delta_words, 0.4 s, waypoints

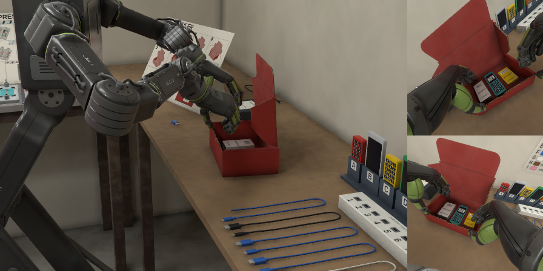R 33 528 1502, -4 90 44, 99 -3 16, 22, tips 15 30 123, 21 66 125, 4 67 125, -13 69 122, -27 71 109. L 46 529 1643, 7 99 -11, -100 7 -4, 69, tips 15 -5 125, 21 -90 126, 4 -88 126, -12 -88 122, -28 -90 109. Base. Camera 1471, 0 35 94, 100 1 0

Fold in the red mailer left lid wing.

R right 11 down 30 away 33 tipnear 16 ccw 3 tipright 2 open 7t499495501i500503500m500502500r500500500l500500500 L right 32 up 52 away 39 tipnear 12 ccw 11 tipright 6 open 4t500502500i500499500m500497500r500497500l500497499 B500500500
